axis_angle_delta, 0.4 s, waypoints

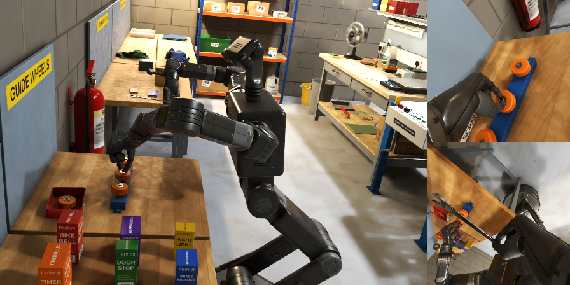R 337 -333 225, -1 100 0, 0 0 -100, 0, tips 16 39 123, 17 49 125, 6 45 63, -10 43 56, -22 42 51. L 488 55 79, 0 1 -100, -81 59 0, 0, tips 16 -36 124, 16 -59 125, 7 -44 64, -10 -41 57, -22 -41 52. Base. Camera 372 1543 782, -12 -92 -36, -99 9 10

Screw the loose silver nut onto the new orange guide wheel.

right position: 0.0 0.0 0.0; rotation: -0.29 -0.94 0.16 0.1; thumb: 0.2 2.9 -1.5; index: 0.6 -2.9 -1.6; middle: 0.0 0.0 0.0; ring: 0.0 -0.1 0.0; little: 0.0 0.0 0.0
left position: 0.1 0.0 0.0; rotation: -0.01 0.00 -1.00 30.4; gripper: 0.0; thumb: 0.1 -1.1 -0.3; index: 0.1 1.2 -0.4; middle: 0.0 -0.1 -0.1; ring: 0.0 -0.1 -0.1; little: 0.0 -0.1 -0.1
base: 0.0 0.0 0.0
